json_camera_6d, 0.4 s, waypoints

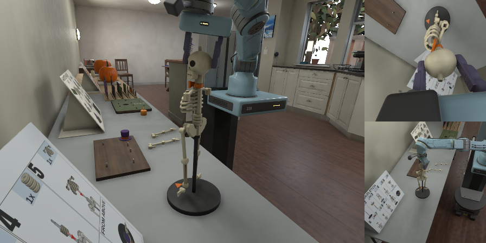R 15 -138 452, -15 93 33, 96 22 -19, 51. Camera 363, 2 -95 -31
{"arm": {"position": [0.015, -0.138, 0.452], "rotation": [0.247, -0.291, 0.924, 0.958, 0.219, -0.187], "gripper": 0.051}}

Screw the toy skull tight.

{"arm": {"position": [0.025, -0.139, 0.467], "rotation": [0.848, -0.143, 0.511, 0.522, 0.394, -0.756], "gripper": 0.043}}
